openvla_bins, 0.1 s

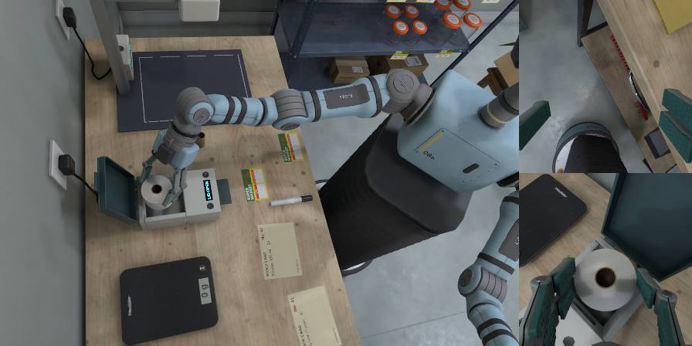R -242 34 795, -48 74 48, -80 -59 11, 71. L 374 492 791, -45 52 73, -87 -43 -24, 120. Camera 1800, 17 -41 -90

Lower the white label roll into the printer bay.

127 131 135 128 128 128 128 128 128 128 128 128 128 255
